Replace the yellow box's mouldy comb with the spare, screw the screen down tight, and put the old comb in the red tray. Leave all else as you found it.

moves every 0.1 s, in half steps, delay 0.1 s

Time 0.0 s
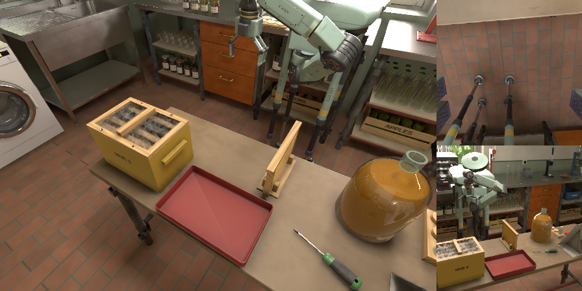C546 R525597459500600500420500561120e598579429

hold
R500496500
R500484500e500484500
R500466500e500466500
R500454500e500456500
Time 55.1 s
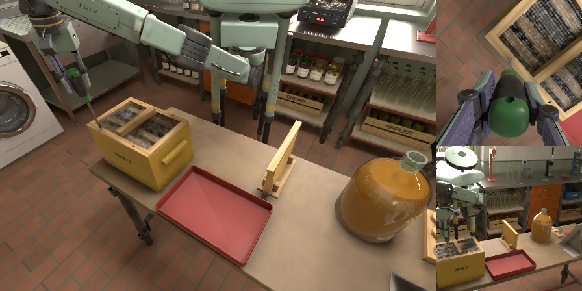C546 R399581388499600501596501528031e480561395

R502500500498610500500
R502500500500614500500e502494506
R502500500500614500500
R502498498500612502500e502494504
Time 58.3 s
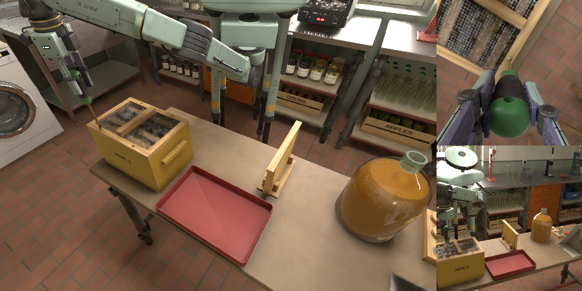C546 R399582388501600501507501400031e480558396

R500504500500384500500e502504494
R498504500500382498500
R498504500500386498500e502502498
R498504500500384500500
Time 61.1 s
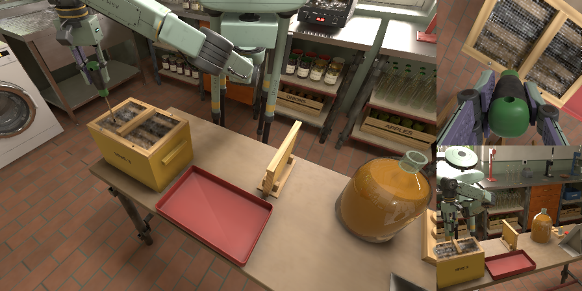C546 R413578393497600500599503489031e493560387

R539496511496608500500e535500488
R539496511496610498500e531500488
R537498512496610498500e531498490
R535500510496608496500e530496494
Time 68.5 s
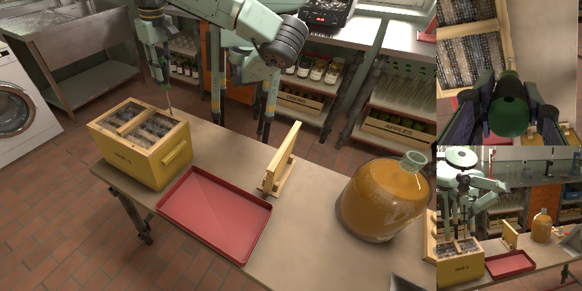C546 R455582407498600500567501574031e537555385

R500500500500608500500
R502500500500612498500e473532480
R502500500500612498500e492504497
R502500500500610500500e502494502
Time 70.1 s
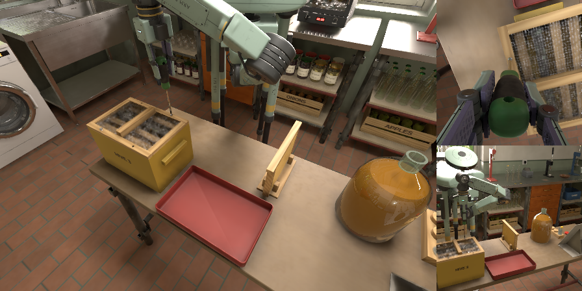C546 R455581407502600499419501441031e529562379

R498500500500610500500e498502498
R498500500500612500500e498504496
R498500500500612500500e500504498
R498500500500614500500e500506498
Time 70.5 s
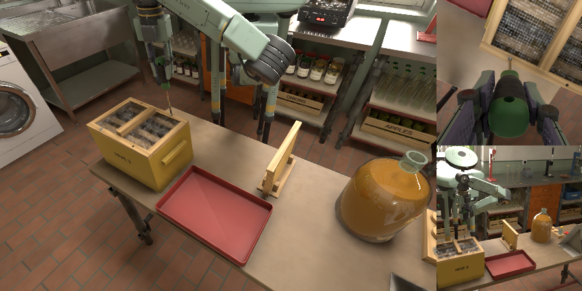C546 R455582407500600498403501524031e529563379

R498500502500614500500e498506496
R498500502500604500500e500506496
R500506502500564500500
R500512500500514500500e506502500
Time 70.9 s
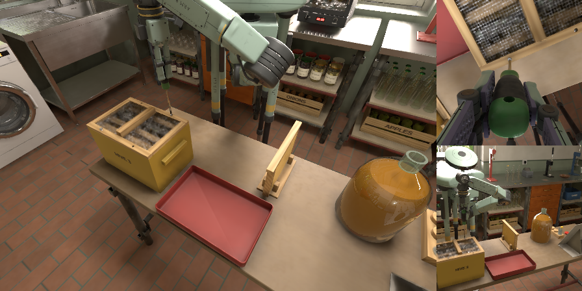C546 R454582407499600498453501588031e529564378

R500508498500456500500e525474516
R502506500500410500500
R502506500500390500500e528464526
R502504498500386500500e509486511
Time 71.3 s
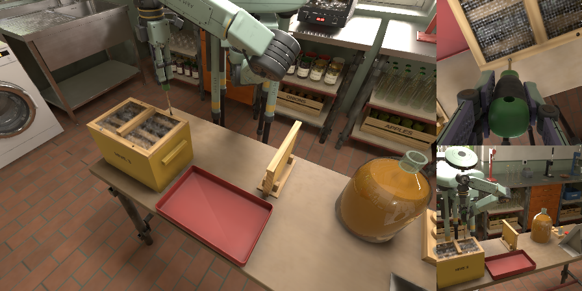C546 R455583407499600498432501573031e533559382

R500504498502384500500e500496504
R502504498502386500500e500498502
R502504500500384500500e498502496
R502504500500386500500e498504496
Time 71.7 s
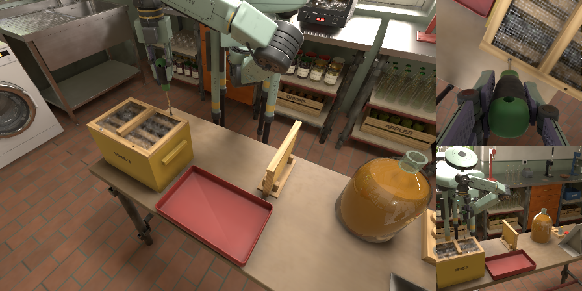C546 R455583407501600498400501497031e534557384

R502504500500386500500e502500502
R502504500502384500500e500504498
R500504502502386500500e500504496
R500504502500384500500e498506494
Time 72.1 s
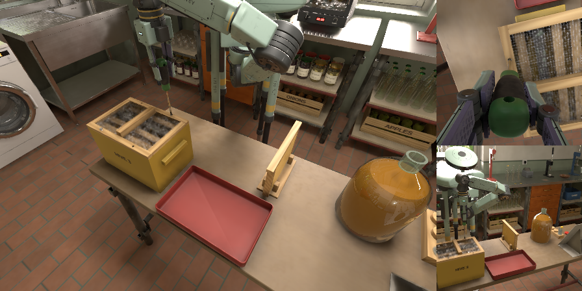C546 R456583407502600499437500422031e534557383

R500504502500384500500e500506496
R500504500502386500500e506500502
R500504500502386500500e504504498
R498504502500386500500e502504496
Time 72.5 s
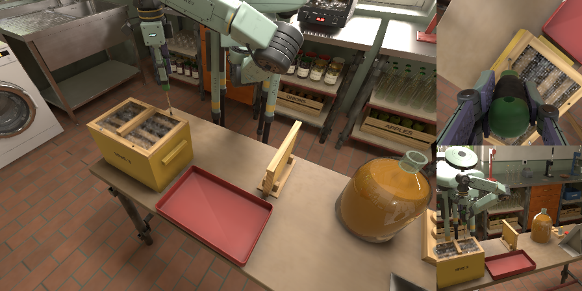C546 R456583407502600501520500402031e534557383

R498504502500386500500e506500502
R498504500500386500500e504504500
R498504500502384500500e504504498
R498504500502386500500e502506496
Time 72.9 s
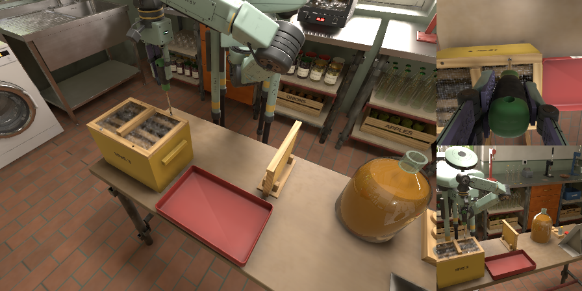C546 R455583408500600502587501451031e535557383

R498504500500386500500e502504498
R498504500500388500500e504498502
R498504498500386500500e515482515
R498504498500394500500e513482515
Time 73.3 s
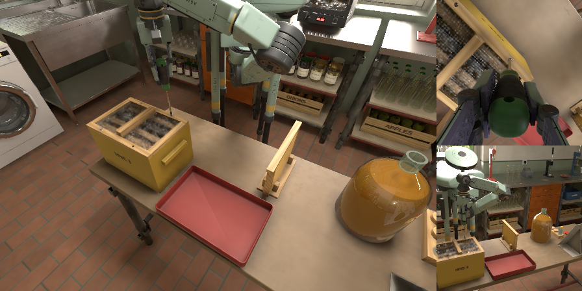C546 R455583408499600501594501535031e536557383

R500504500500434500500
R500504500500476500500
Re498504496
hold
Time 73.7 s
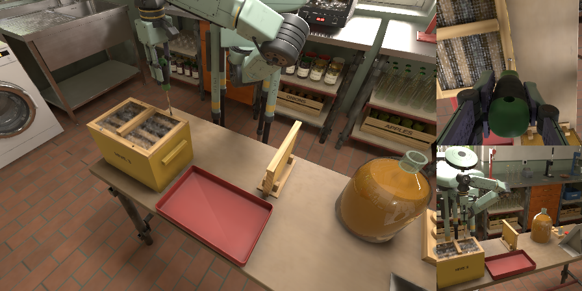C546 R455583408498600500565501576031e538554386

hold
R500496500
R500490500502506500500
R500490500502546500500e474530476
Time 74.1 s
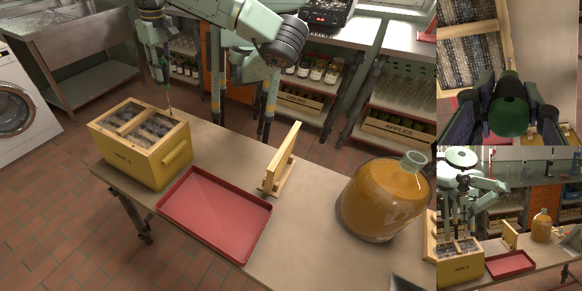C546 R455582408498600500565501576031e537554386

R500496500500590500500e455554457
R500500500500610500500
R502500500500612498500e473528480
R502500500498614500500e492504499
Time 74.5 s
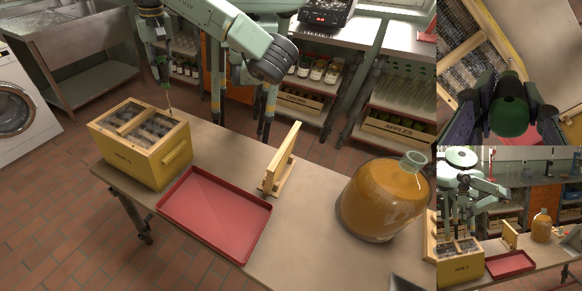C546 R455581408498600502596501529031e530564378

R502500502498612500500e502494504
R502500500500612500500e502492504
R502500498500612500500e504492504
R502500498500614500500e504494504
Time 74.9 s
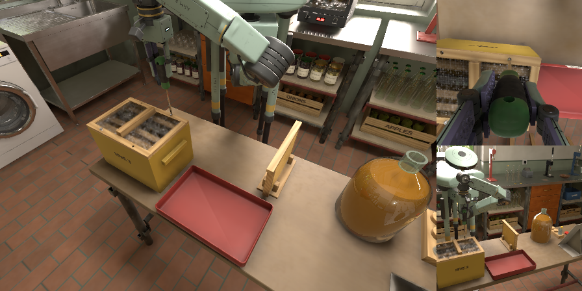C546 R455581408501600502584500446031e529564378

R500500498500610500500e502494504
R500500498500612500500e502494504
R500500498500614500500e502496504
R500500500500614500500e502496502
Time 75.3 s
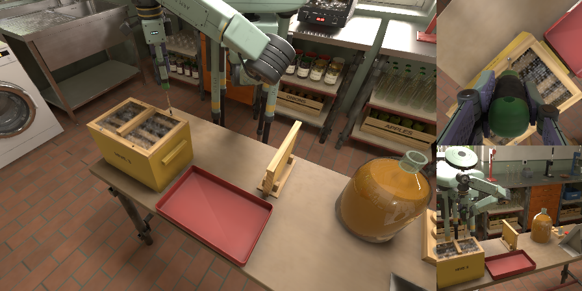C546 R455581407502600501514500401031e529562379

R500498498500614500500e500496502
R500498498500612500500e500500500
R498500500500612500500e500502500
R498500500500612500500e500500500
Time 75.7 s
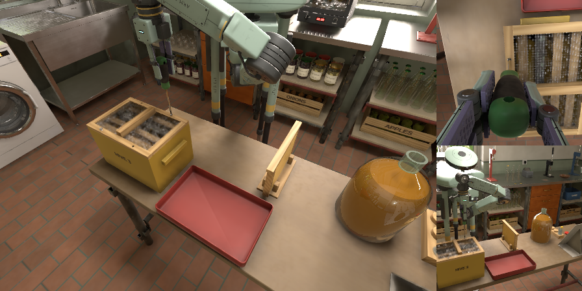C546 R455581407502600499433500425031e529562380

R498500500500616500500e500502498
R498500500500614500500e500504498
R498500500500612500500e500504498
R498500500500612500500e500506496
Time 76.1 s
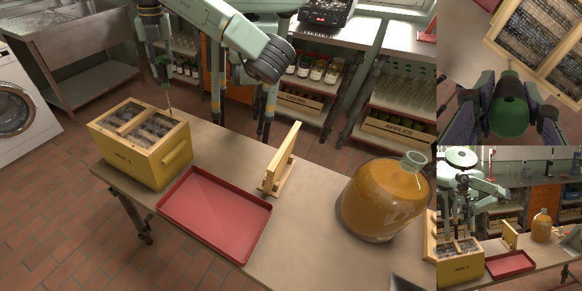C546 R455581407500600498400500503031e529563379

R498500500500612500500e498506496
R498500500500614500500e498506496
R500500502500606500500e500506496
R500506502500566500500e500506496
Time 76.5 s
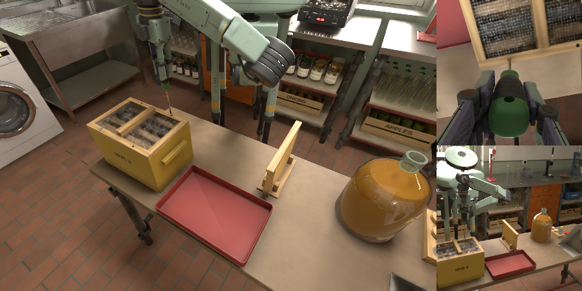C546 R455581407498600498437500577031e529564378

R500512500500516500500
R500508500500456498500
R500506500500408500500e538450536
R502506498500390500500e534458532
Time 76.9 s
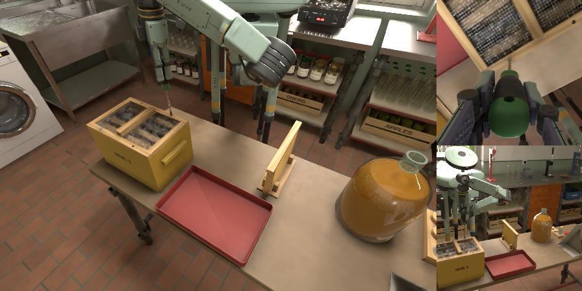C546 R455582407498600498448501586031e531562379

R502506498502384500500e511486511
R502504498502386500500e498498500
R502504500500386500500e500498502
R502504500500386500500e498502498
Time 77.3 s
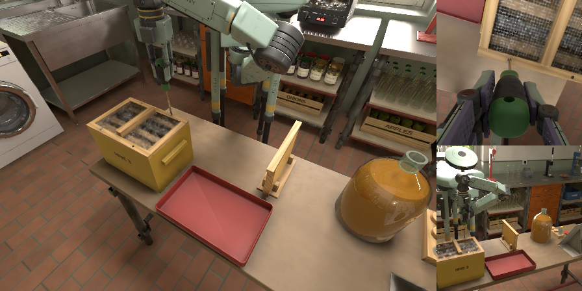C546 R455583407500600498402500518031e534557383

R502504500500384500500e498504498
R502504500502382500500e500500500
R502504500502386500500e500504498
R500504502500384500500e500502498
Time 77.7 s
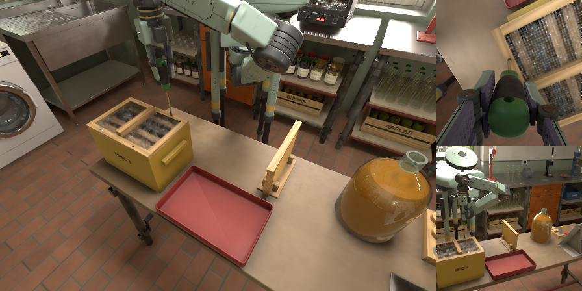C546 R455583407502600498422500437031e534557383

R500504502500386500500e498506494
R500504500502386500500e500506496
R500504500502386500500e506500502
R500504502500386500500e502504498
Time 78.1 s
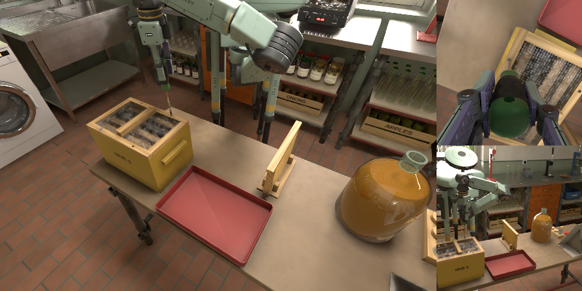C546 R456583407502600500498500400031e534557383

R498504502500384500500e502504496
R498504500502384500500e506500502
R498504500502386500500e504502500
R498504500500386500500e504504498
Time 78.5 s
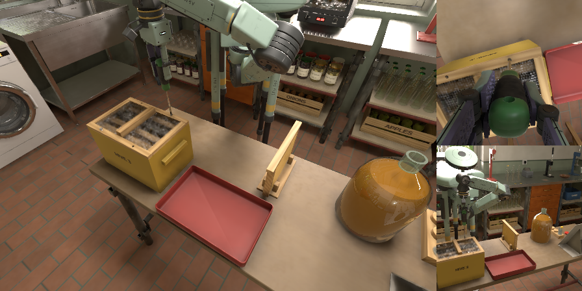C546 R455583407501600502574500433031e535557383

R498504500500384500500e502506494
R498504500500382500500e504506496
R498504500500384500500e506498504
R498504500500386500500e517482517
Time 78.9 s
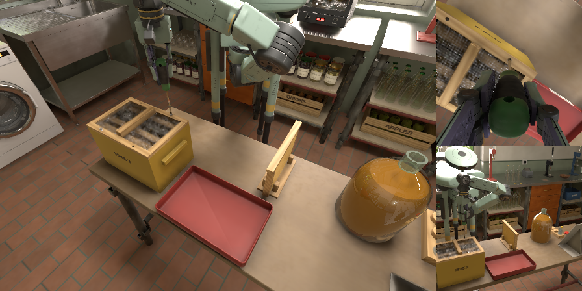C546 R455583408499600502600501502031e535557383

R498504498500392500500e515482515
R500504498500430500500e506494506
hold
hold
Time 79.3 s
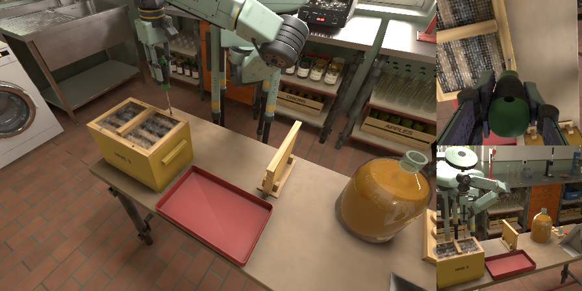C546 R455583408498600501566501575031e537555385

hold
R500496500
R500490500500506500500
R500490500500546500500e474528476
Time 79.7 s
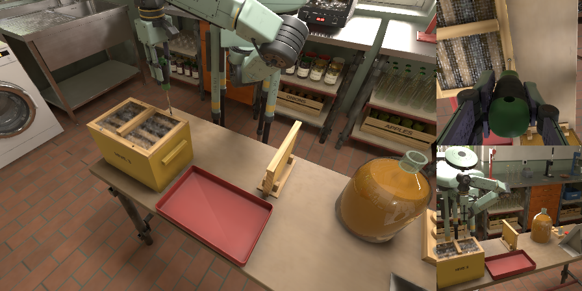C546 R455582407498600501566501575031e537555385

R500496500500590500500e455554457
R500500500500610498500
R502500502500612498500e473526482
R502500502500614500500e496502498
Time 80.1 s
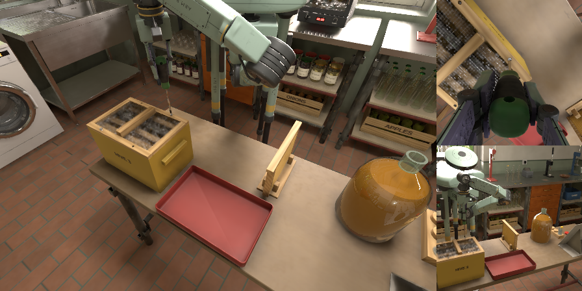C546 R455581407499600502596501529031e530564379

R502500500500614500500e504494504
R502500498500612500500e502494504
R502500498500612500500e502492504
R502500500500612500500e504492504
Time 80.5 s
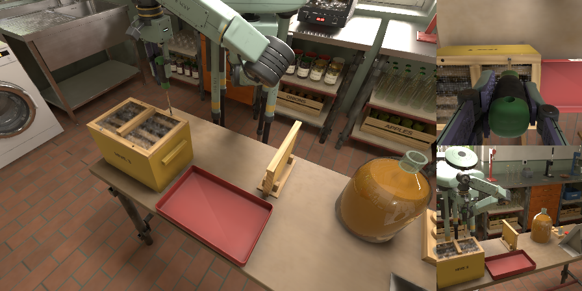C546 R455581407501600502578500437031e529563379

R500500500500616500500e502492504
R500500498500612500500e502494504
R500500498500614500500e502496504
R500500498500612500500e502498502
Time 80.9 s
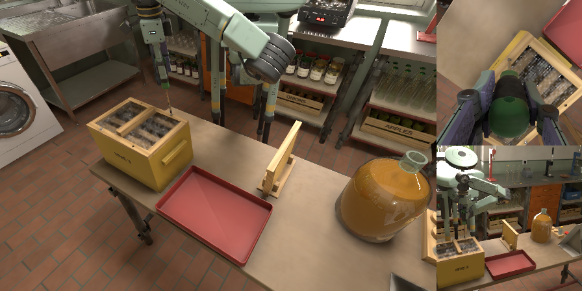C546 R455581407503600500502500400031e529562379

R500498498500612500500e502498502
R500498498500612500500e502500500
R498500500500612500500e500500500
R498500500502614500500e500502498
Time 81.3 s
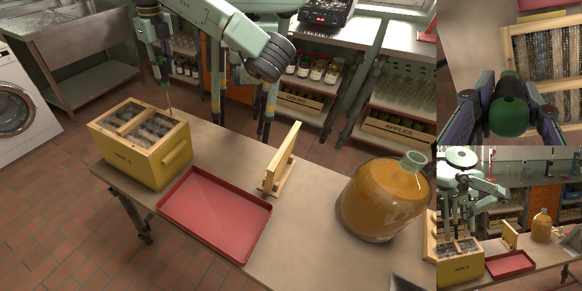C546 R455581407502600498426500432031e529562380

R498500500500614500500e500504498
R498500500500614500500e500506496
R498500500500612500500e500506496
R498500500500614500500e500506496
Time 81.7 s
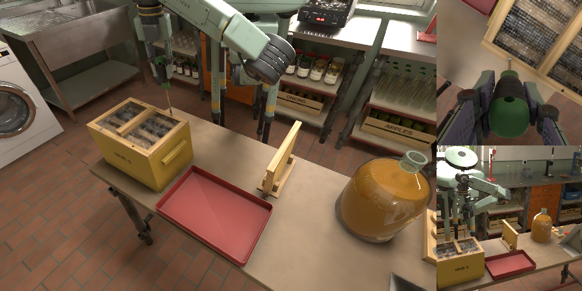C546 R455581407500600498401500513031e529562379

R498500500500614500500e500506496
R498500500500610500500e500506496
R500500502500606500500e500506496
R500506502500566500500e500508496
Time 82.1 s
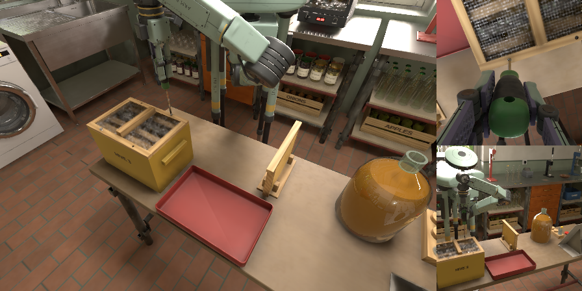C546 R455581407498600498445500584031e529564378

R500512500500514500500
R500508498500454500500
R502506498500408500500e538450536
R502506498500388498500e532456532
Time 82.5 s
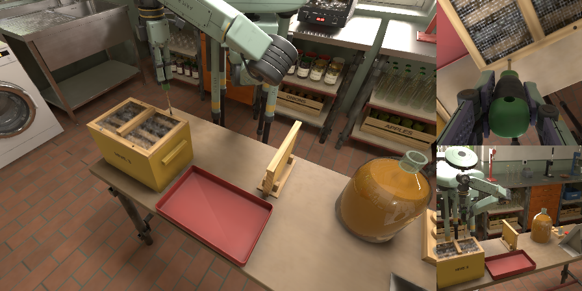C546 R455582407498600498441500581031e531563379

R502506498500384498500e509482513
R500504500500386498500e498496502
R502504500500384500500e498498502
R502504500500384500500e498502498
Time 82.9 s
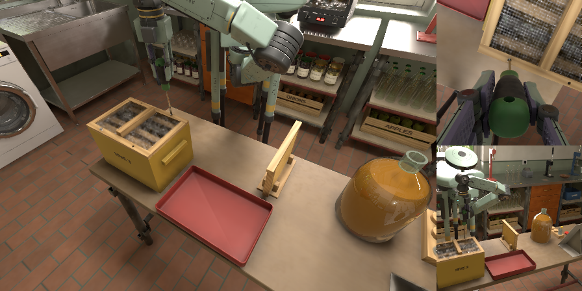C546 R455583407500600497400501507031e534557383

R502504500500386500500e498502498
R502504500502386500500e502498500
R502504500502386500500e500504496
R500504500500384500500e498504498
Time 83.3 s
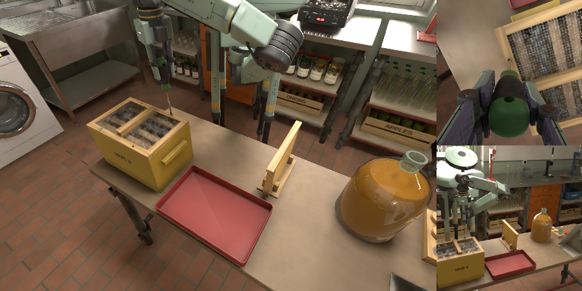C546 R455582407502600498422500437031e534556384

R500504500500384500500e502500502
R500504500500384500500e502504498
R500504500500384500500e502504498
R500504500500384500500e500508494
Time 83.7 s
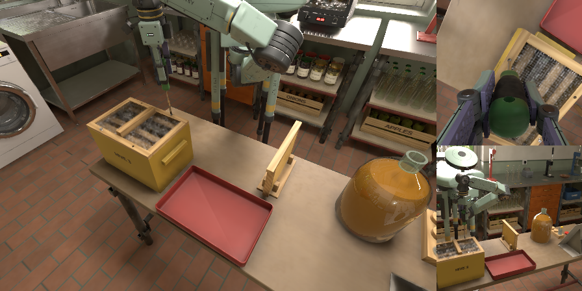C546 R456582407502600500508500400031e534557383

R500504502500384500500e504504496
R498504502500384500500e506498502
R498504500500384500500e504502500
R498504500500384500500e504504498
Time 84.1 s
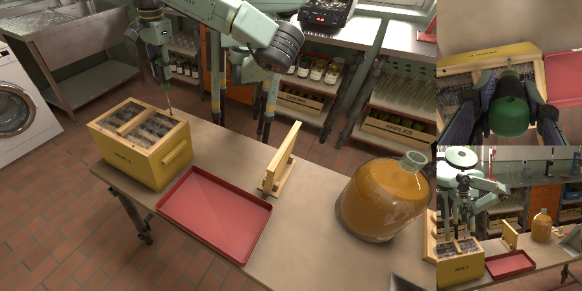C546 R455582408501600502581500441031e534557383

R498504498500386500500e502506496
R498504500500386500500e504504498
R498504498500384500500e506498504
R498504498500386500500e517482515
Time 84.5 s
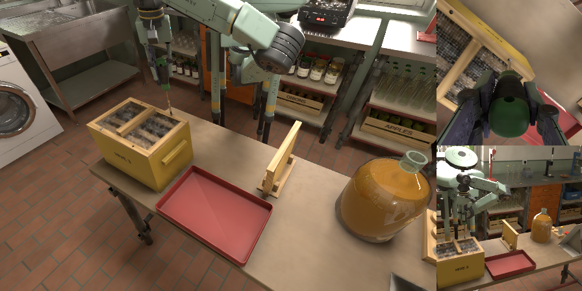C546 R455582408499600502597500523031e535558383

R498504498500390500500e515482515
R500504500500432500500
R500504500500478500500
hold
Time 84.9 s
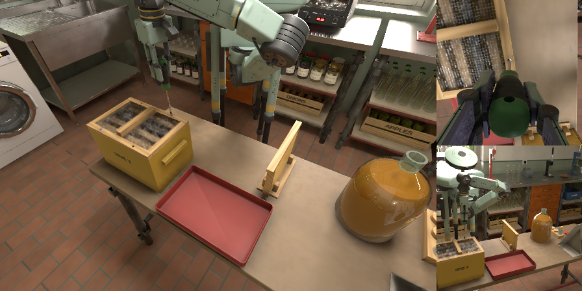C546 R455582408498600501566501575031e538554386

hold
R500496498e494506494
R500490500502506500500e487510491
R500492500500546500500e474528476
